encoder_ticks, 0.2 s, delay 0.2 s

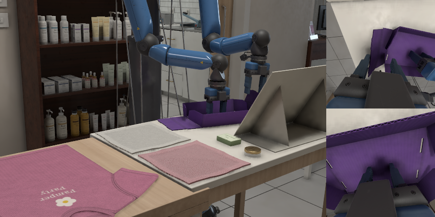R joints -34 10 76 0 -87 45, 423 19 795, 0 0 -100, -19 -98 0, 50. L joints -1 4 101 3 -106 -9, 457 198 891, -1 -6 -100, -19 -98 6, 61. Torso joints 760. Base. Camera 1690 -1088 1272, -80 53 -26, 55 84 2
1658,2166,2915,2049,1062,2561,50,2039,2099,3196,2088,839,1944,61,760,0,0,2048

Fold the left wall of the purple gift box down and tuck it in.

1659,2167,2904,2052,1072,2558,50,2018,2100,3210,2092,825,1967,60,759,0,0,2048
